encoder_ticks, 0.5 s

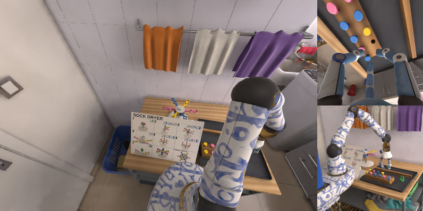R joints 4 36 -47 116 38 45 -14, 364 -269 130, 0 1 -100, 49 -87 -1, 33, tips 0 -25 147, 21 12 147, -21 12 146. Torso joints 595. Base. Camera 18 164 798, 66 11 -74, 17 -99 0
2089,2458,1510,3370,2482,2559,1891,33,0,-25,147,21,12,147,-21,12,146,595,0,0,2048

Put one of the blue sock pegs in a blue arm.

2217,2501,1563,3373,2530,2506,1772,33,0,-25,147,21,12,147,-21,11,146,595,0,0,2048
